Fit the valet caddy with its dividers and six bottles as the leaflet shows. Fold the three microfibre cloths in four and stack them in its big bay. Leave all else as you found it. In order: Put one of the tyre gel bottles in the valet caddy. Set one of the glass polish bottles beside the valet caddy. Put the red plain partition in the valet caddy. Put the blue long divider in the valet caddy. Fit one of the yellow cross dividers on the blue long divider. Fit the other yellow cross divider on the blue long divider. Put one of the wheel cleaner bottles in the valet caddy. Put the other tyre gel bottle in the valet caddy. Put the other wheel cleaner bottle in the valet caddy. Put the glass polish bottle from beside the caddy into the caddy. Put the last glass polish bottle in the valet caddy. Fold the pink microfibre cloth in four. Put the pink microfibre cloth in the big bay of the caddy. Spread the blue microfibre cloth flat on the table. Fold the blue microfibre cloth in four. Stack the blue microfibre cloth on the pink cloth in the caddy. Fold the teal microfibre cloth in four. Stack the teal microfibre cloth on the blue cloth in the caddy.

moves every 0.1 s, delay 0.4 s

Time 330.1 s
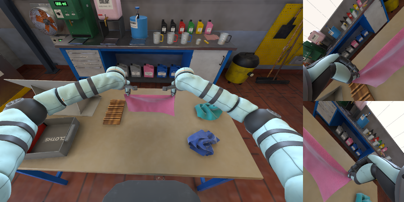C547 R527614371500600500502500600000t515537602i518546605m505543603e585580302 L463613372500600500499500400000t514465603i518453605m503455604e403570303 E500545

R501507496 L500508495
R500512494 L500511494
R500514493500499500500 L500513494500500499500
R500515493 L500515492
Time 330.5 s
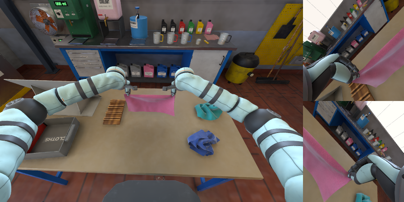C547 R527614371500600500502500600000t515537602i518546605m505543603e586580301 L463614372500600500499500400000t514465603i518453605m503455604e403570303 E500545

R500515491 L500516491
R500515489 L499515490
R500514488 L500514488
R500512487 L500513486
